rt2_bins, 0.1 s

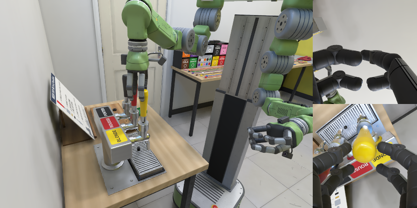R 651 -86 358, 0 0 -100, 75 66 0, 35, tips 18 -26 146, 18 25 146, -18 25 146, -18 -25 146. L 522 280 285, 92 -36 -16, 40 85 35, 0, tips 0 0 147, 18 -11 108, -18 -11 108, -18 11 108. Base. Camera 1010 352 605, -64 -62 -45, -71 70 4

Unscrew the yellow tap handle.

0 125 127 128 128 128 86 186 128 128 128 128 128 128 128 128 128 128 128 128 128 128 128 128 128 128 255 128 128 128 128 128 128 128 128 128 128 128 128 128 128 128
